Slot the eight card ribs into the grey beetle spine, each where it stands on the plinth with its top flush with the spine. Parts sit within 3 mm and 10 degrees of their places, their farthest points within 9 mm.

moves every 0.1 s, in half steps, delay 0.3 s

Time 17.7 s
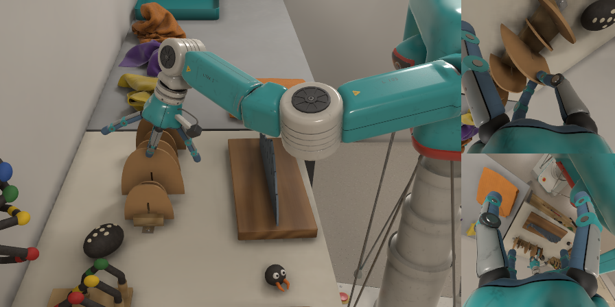C533 R570566537500600500482500402126t500427623i572500623m500572623r428500623e574536605 L458644471466594499502500400000t500506624i596500608m500492624r404500608e529600421

L587426507i495500504m500528477r505500504
L593434508500498500500i495500504r505500504
L597440508500496500500i494500504r506500504e509474469
L602444508e510452467
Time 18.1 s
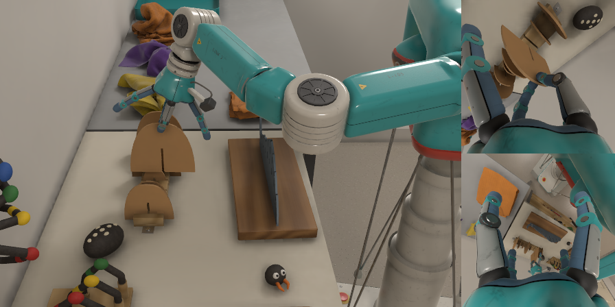C533 R570566537500600500482500402126t500427623i572500623m500572623r428500623e574536605 L469629472466594499503500400000t500505622i591500613m500494622r409500613e530594415

L604448509501498498500i494500503r506500503e512434468
Re498500499 L606454508501498498500i494500503r506500503e515422472
L608458509501496498500i494500503r506500503e516420481
L606466508e514438491
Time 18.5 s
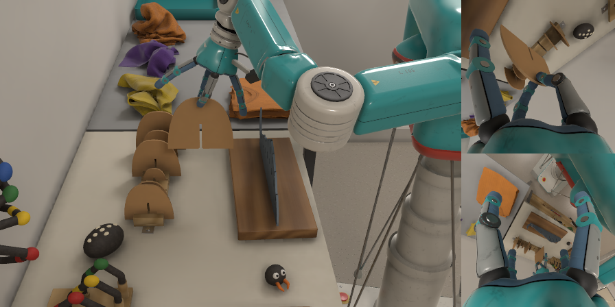C533 R570566537500600500482500402126t500427623i572500623m500572623r428500623e574536605 L490616473465594498505500400000t500505623i585500617m500494622r415500617e533585408

L593480508i496500502r504500502e512452495
L576494506e509464496
L547504504i497500502r503500502
L521508502
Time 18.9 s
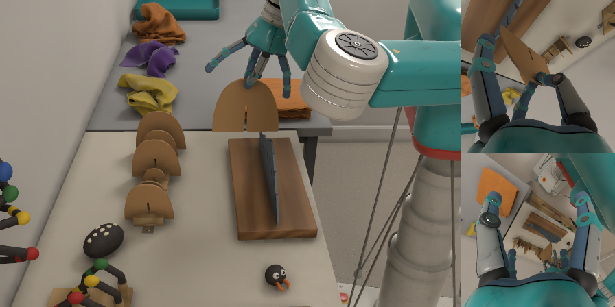C533 R570566537500600500482500402126t500427623i572500623m500572623r428500623e574536605 L512609475465594498507500400000t500505623i579500620m500494622r421500620e536571405

L506506501
hold
L502498501
hold
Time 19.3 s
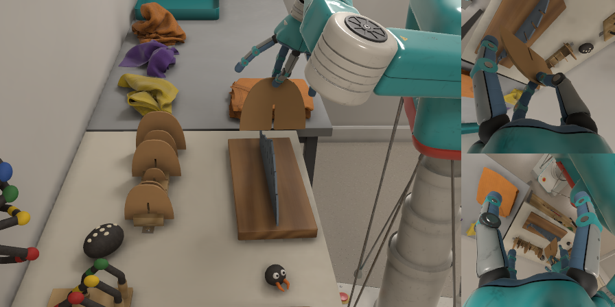C533 R570566537500600500482500402126t500427623i572500623m500572623r428500623e574536605 L521610475466594498507500400000t500505623i576500622m500494622r424500622e536569405

hold
L503504495497500501500
L503512490
L502516492
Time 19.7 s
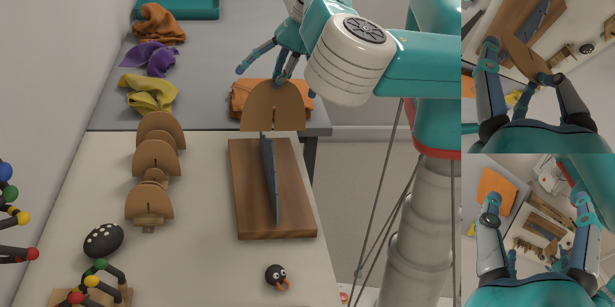C533 R570566537500600500482500402126t500427623i572500623m500572623r428500623e574536605 L521610476466594498507500400000t500505623i576500622m500494622r424500622e536569405

L502516496
L501518498
L503520499
L503528499499500502500
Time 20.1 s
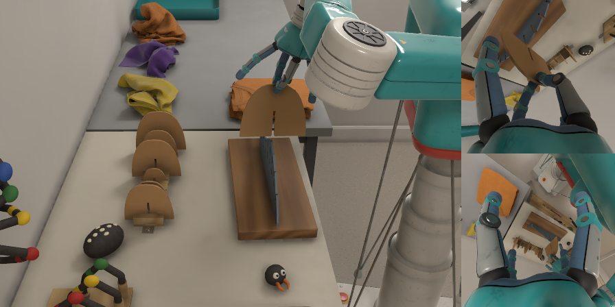C533 R570566537500600500482500402126t500427623i572500623m500572623r428500623e574536605 L521613474465594497507499400000t500505623i576500622m500494622r424500622e536571404

L503536499
L501546498
L501548498
L501540498
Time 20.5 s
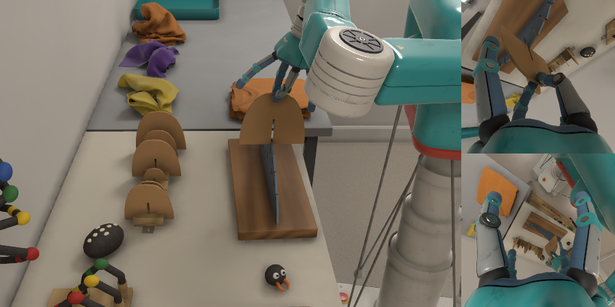C533 R570566537500600500482500402126t500427623i572500623m500572623r428500623e574536605 L521619474465593497507499400000t500505623i576500622m500494622r424500622e536574403

L502530496
L502524496
L501518498
L500516500
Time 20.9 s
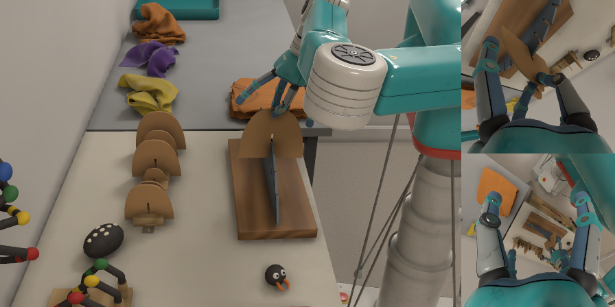C533 R570566537500600500482500402126t500427623i572500623m500572623r428500623e574536605 L521627474465593497507499400000t500505622i576500622m500494622r424500622e535579403

L500516500
L501518498
L502524496
hold
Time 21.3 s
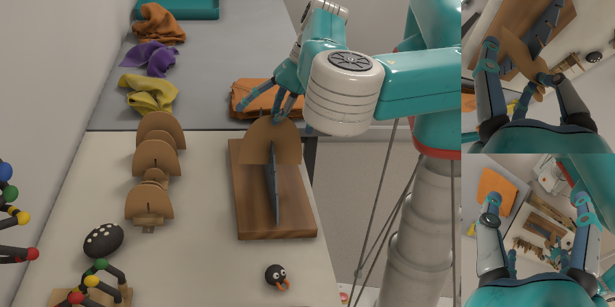C533 R570566537500600500482500402126t500427623i572500623m500572623r428500623e574536605 L521630474464593497507499400000t500505622i576500622m500494622r424500622e535581403

hold
L503504499
hold
hold
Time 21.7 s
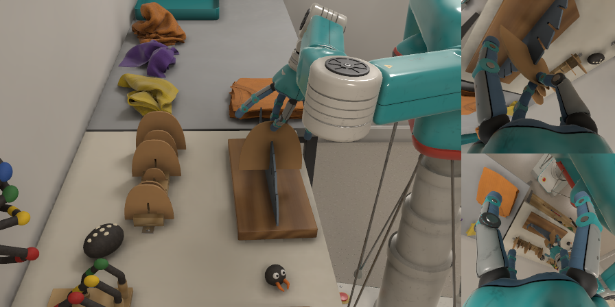C533 R570566537500600500482500402126t500427623i572500623m500572623r428500623e574536605 L521633474464593497507499400000t500505622i576500622m500494622r424500622e535582403

hold
L502498496t500489493m500516490
L502494496t500499500m500501500
L503484499t500502500m500499500
L504474500501500498500t500503500m500498499
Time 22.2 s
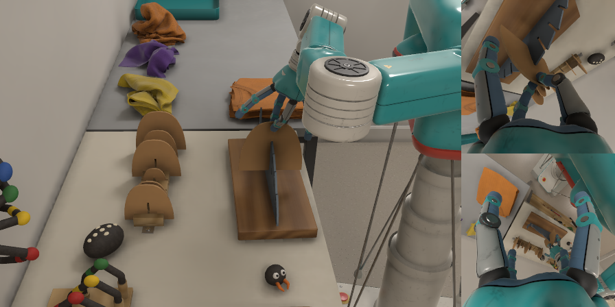C533 R570566537500600500482500402126t500427623i572500623m500572623r428500623e574536605 L521633474465593497507499400000t500505622i576500622m500493622r424500622e535582403

L506468501t500504499m500498498
L506470501503502499500t500505500i506500497m500496499r494500497
L504482500t500505500i512500493m500497500r488500493
L501492498i516500490m500497501r484500490
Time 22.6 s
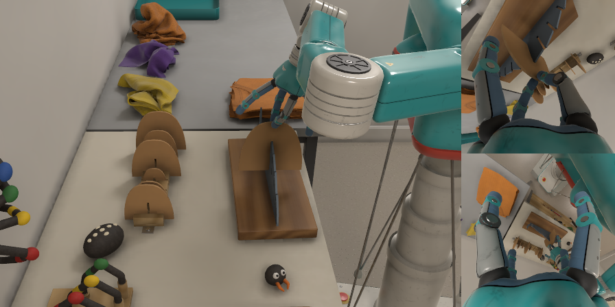C533 R570566537500600500482500402126t500427623i572500623m500572623r428500623e574536605 L521629474466594497507499400004t500508623i576500622m500491622r424500622e535580403

Li514500490r486500490
Li510500493r490500493
L504498502t500497501i507500494m500503501r493500494
L511498501t500496501m500504501
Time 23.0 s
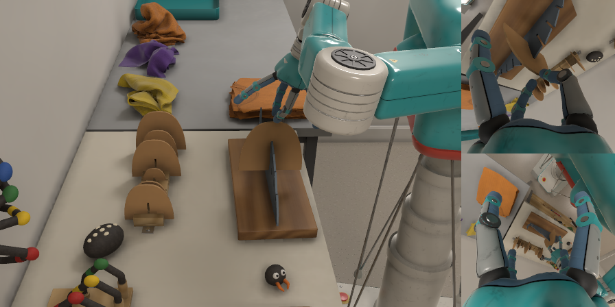C533 R570566537500600500482500402126t500427623i572500623m500572623r428500623e574536605 L522627474466594498506500400011t500512623i589500614m500488623r411500614e536579403

L518498500t500496500m500505500
L516498499t500494500m500506500
L513500500t500494500m500506500
L508504502t500495500i503500497m500506500
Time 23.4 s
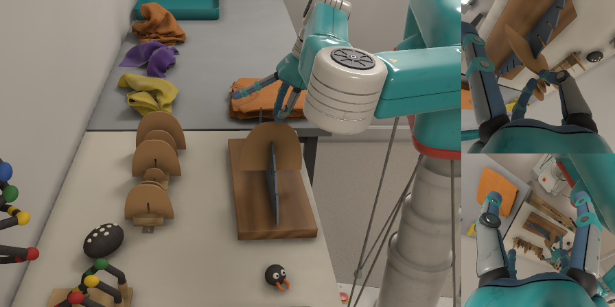C533 R570566537500600500482500402126t500427623i572500623m500572623r428500623e574536605 L523627474466594498506500400006t500509624i594500611m500490624r406500611e536579403

L504510502t500497498i503500497m500506497r497500497
L503518499t500492495i501500499m500512493r498500499
L501526498t500495497i501500500m500507496r499500500
L501532498i499500500m500507497r501500500
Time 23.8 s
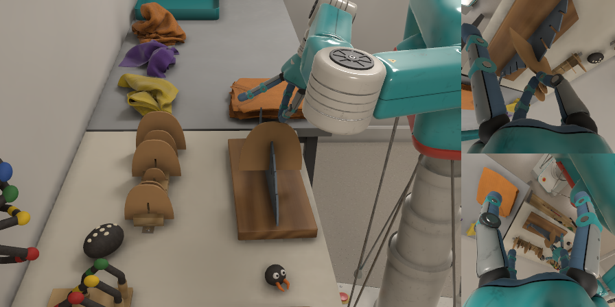C533 R570566537500600500482500402126t500427623i572500623m500572623r428500623e574536605 L525628475466594498506500400000t500505624i593500612m500494624r407500612e535580403

L501538498t500491496m500511494
L501540498t500492496i498500502r502500502
L501538498i495500503m500512493r501500500
L501530498t500491494m500513492r501500500
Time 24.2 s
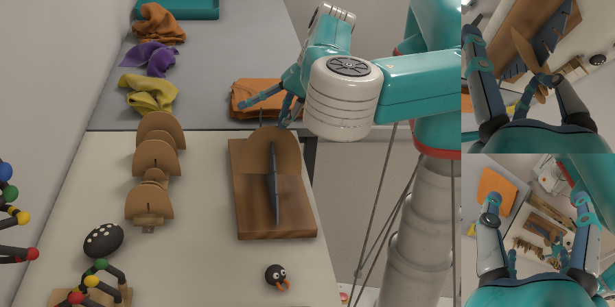C533 R570566537500600500482499402126t500427623i572500623m500572623r428500623e574536605 L525635475465594498506500400000t500504623i591500613m500496623r410500614e535583403

L503522499t500490494i494500504m500515491r501500501
L503518499t500488493i495500503m500516490r506500504
L501516498i495500503m500517489
Lt500487493i494500503m500518489r505500503
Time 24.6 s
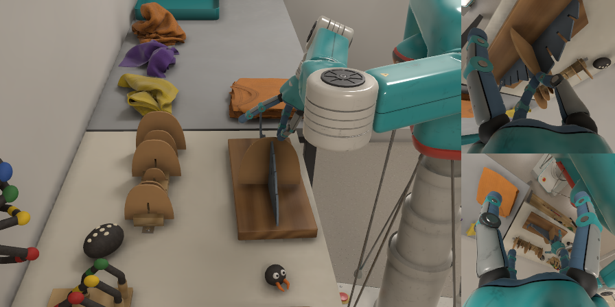C533 R570566537500600500482500402126t500427623i572500623m500572623r428500623e574536605 L525639475465594498506500400000t500504623i586500616m500496623r411500615e535587403

Lt500489493i495500503m500516490r504500502
Lt500489494i496500502r504500502
Lt500488493i497500502m500517489r504500502
Lt500492495m500512493r504500502
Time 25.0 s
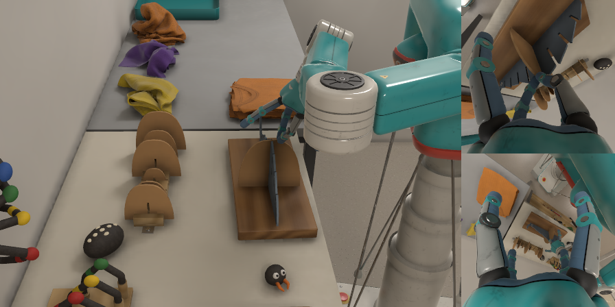C533 R570566537500600500482500402126t500427623i572500623m500572623r428500623e574536605 L525640475465594498506500400000t500504623i580500619m500496623r417500618e535588403

Lt500493496i502500499m500510494r499500500
Lt500492496i504500498m500512494r498500499
Lt500493497i506500497m500510495r496500497
L501506498i505500497r496500498
L501496498t500497497i506500496m500505496r494500496
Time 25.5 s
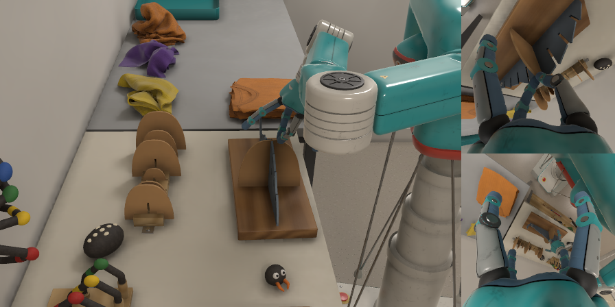C533 R570566537500600500482500402126t500427623i572500623m500572623r428500623e574536605 L525641475465594498506500400000t500504623i579500620m500496623r419500620e535588403

L500486500t500505499i510500493m500496499r490500493
L487478507t500510499i512500491m500490499r491500493e496484507
L473474517t500510500m500490500r490500492e493478514
L448480534e485492533
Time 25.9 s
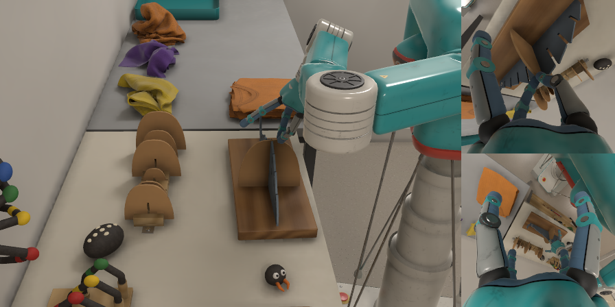C533 R570566537500600500482500402126t500427623i572500623m500572623r428500623e574536605 L525640475466594498506500400000t500505623i586500616m500495623r414500616e535587403

L427486550501500503500i503500498r496500497e479498548
L415494555500500504500
L409494558499502506500
L409500558500502504500
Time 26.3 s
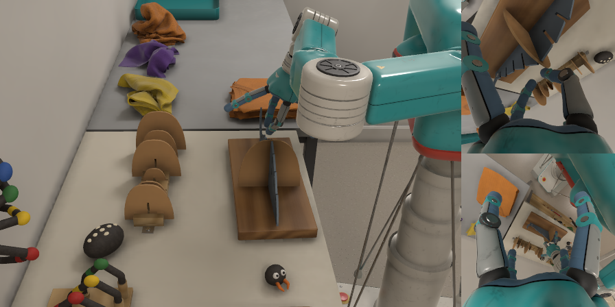C533 R570566537500600500482500402126t500427623i572500623m500572623r428500623e574536605 L514636481466594498506500400016t500515623i596500609m500486623r404500609e532585410

L409500558501502507500
L410502559501502507500
L410504559499502506500
L410506559501502507500
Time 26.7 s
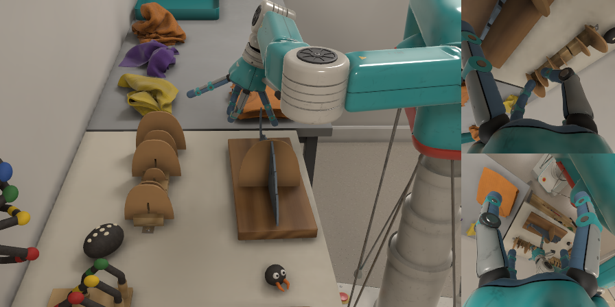C533 R570566537500600500482500402126t500427623i572500623m500572623r428500623e574536605 L494636494462593498505500400017t500515623i597500608m500485623r403500608e528586424

L409510558501502507500
L413514554499502506500
L419516552500502504500
L429522546
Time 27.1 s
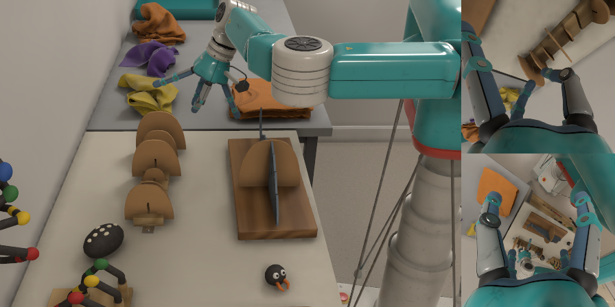C533 R570566537500600500482500402126t500427623i572500623m500572623r428500623e574536605 L474638507459591499503500400017t500515623i596500608m500485623r404500608e526588441

L445528537
L467534524501500503500
L488540510
L498532499
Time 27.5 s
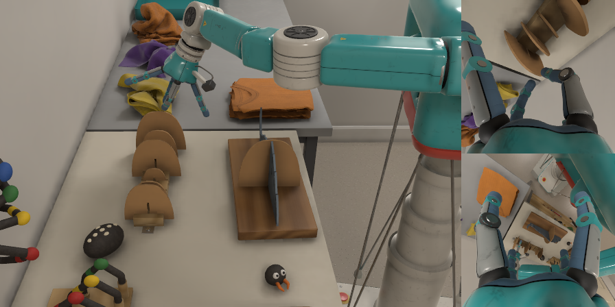C533 R570566537500600500482500402126t500427623i572500623m500572623r428500623e574536605 L459644517458591499503500400017t500515623i596500608m500485623r404500608e530591464

L501518498
hold
L502500501
hold
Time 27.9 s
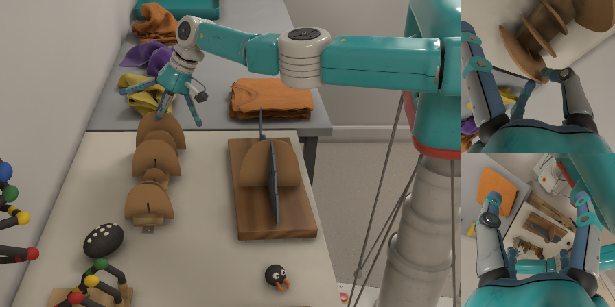C533 R570566537500600500482500402126t500427623i572500623m500572623r428500623e574536605 L457651518457590499503500400017t500515623i596500608m500485623r404500608e532595468

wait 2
L501498498t500495500m500505500
L499498497499502502500
Lt500495500
Lt500495500m500505500
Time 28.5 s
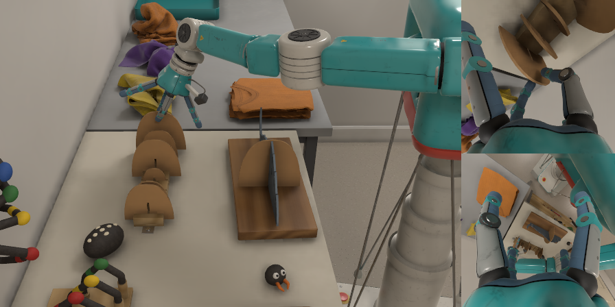C533 R570566537500600500482500402126t500427623i572500623m500572623r428500623e574536605 L457651519457590499503500400017t500515623i596500608m500485623r404500608e532595469

Lt500495500m500505500
Lt500495500m500505500
L503486499t500495500m500506500
L503470499t500496497m500507496
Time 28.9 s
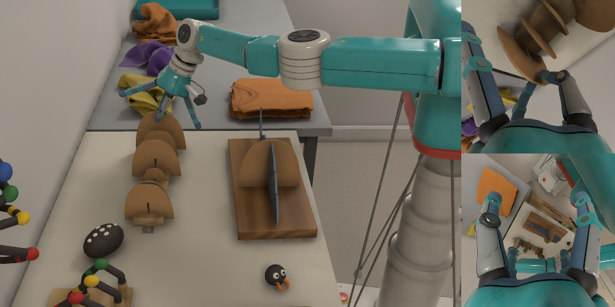C533 R570566537500600500482500402126t500427623i572500623m500572623r428500623e574536605 L457651518456590499502500400005t500509623i596500608m500490623r404500608e532595468

L504448497t500488492i498500502m500519487r503500502
L509432496t500481485i495500504m500528476r505500504
L525416482500498500500t500479484i493500505m500529475r505500505e480452442
L544412467t500479484i494500505m500528476r505500504e478448412
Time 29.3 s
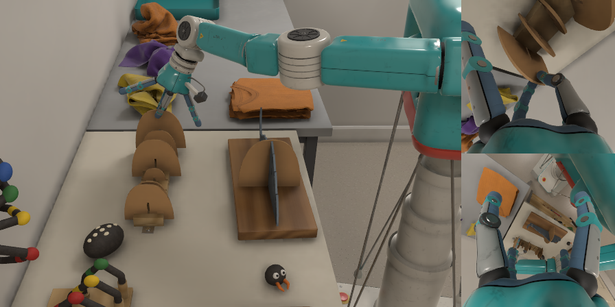C533 R570566537500600500482500402126t500427623i572500623m500572623r428500623e574536605 L457647518456590499502500400000t500506624i596500608m500493624r404500608e531592466

L559420452i495500504m500528477r505500504
L570434444i494500504r507500505
L577444439500498500500
L581452436i495500503
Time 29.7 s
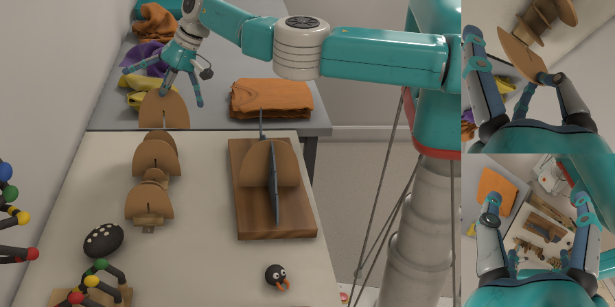C533 R570566537500600500482500402126t500427623i572500623m500572623r428500623e574536605 L463631513456590499502500400000t500505622i590500613m500494622r410500614e527583450

L583460435i494500503
L586466434498498499500e514478417
L587472433i494500503e518478422
L587476433501498498500i494500503e523482422
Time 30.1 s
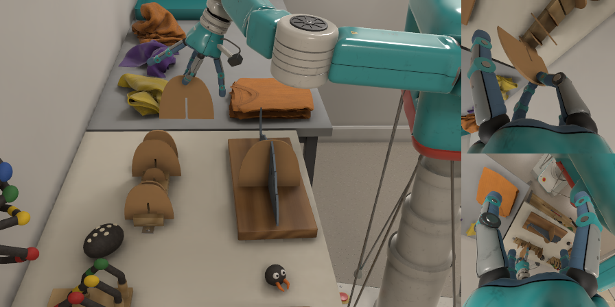C533 R570566537500600499482499402126t500427623i572500623m500572623r428500623e574536605 L479619500455589498503500400000t500505622i584500618m500494622r418500619e527577430

L587482433501496498500e525488425
L588486431e530486430
L588494431
L584500433
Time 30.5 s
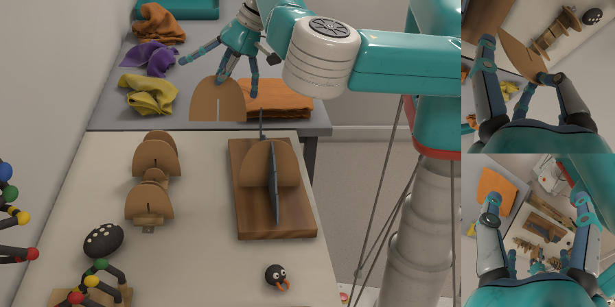C533 R570566537500600499482499402126t500427623i572500623m500572623r428500623e574536605 L497614485455589498505500400000t500505622i577500621m500494622r418500619e532573413

L573508443
L557514455
L535516476
L514512490
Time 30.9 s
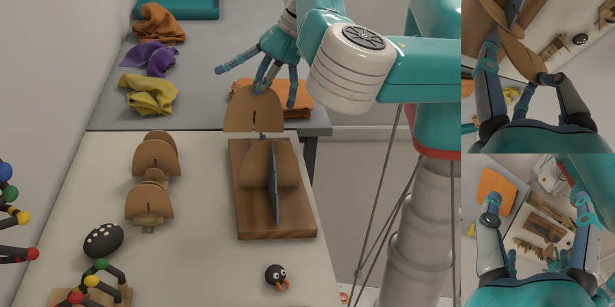C533 R570566537500600500482500402126t500427623i572500623m500572623r428500623e574536605 L515613471455589497505499400000t500505622i575500622m500494622r418500619e539571398

L504506497498500499500
L503500499
hold
hold
